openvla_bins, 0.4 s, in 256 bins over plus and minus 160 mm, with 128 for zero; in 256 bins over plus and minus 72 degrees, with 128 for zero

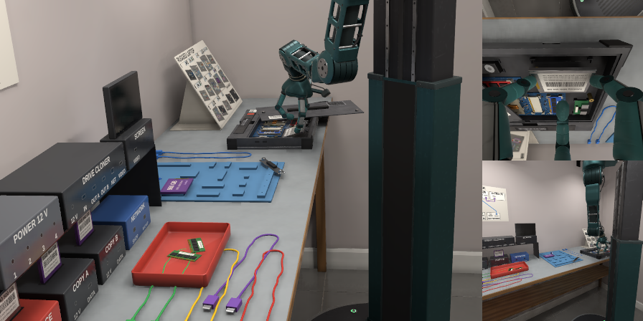R 159 -124 2056, -18 92 35, -65 16 -75, 60, tips 0 -56 153, 50 29 153, 0 0 127. Base. Camera 602, -6 -95 -31

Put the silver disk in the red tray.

128 118 124 128 128 128 80 128 131 127 124 126 126 130 127 127 128 128 128
